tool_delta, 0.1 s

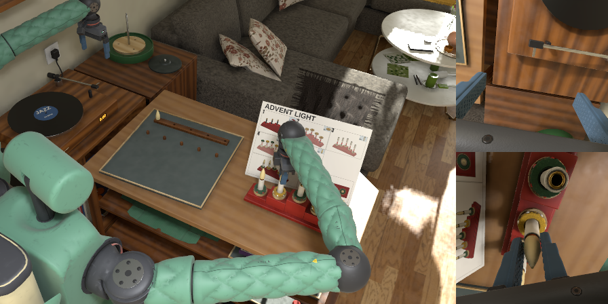R 269 1212 1164, 0 100 0, 5 0 -100, 22. L -482 1071 1708, 0 100 0, -87 0 49, 110. Camera 1361, 4 69 73, 100 -6 0

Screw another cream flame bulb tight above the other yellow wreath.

R500500499500500501518 L500500500500500500500
